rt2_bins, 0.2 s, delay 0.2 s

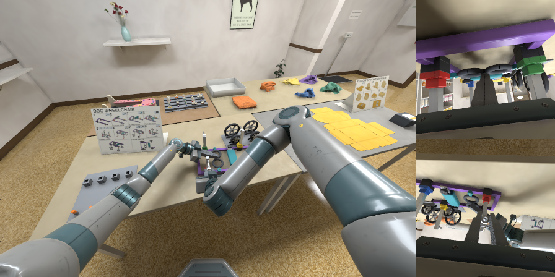R 518 -6 137, 78 9 -62, -11 99 0, 21. L 692 -48 43, 10 -87 -47, 99 12 0, 0. Base. Head 0 43. Camera 138 1 711, 73 0 -68, 0 -100 0

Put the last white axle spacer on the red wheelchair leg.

0 128 127 128 128 128 128 254 128 128 128 128 128 128 245 128 128 128 128 128
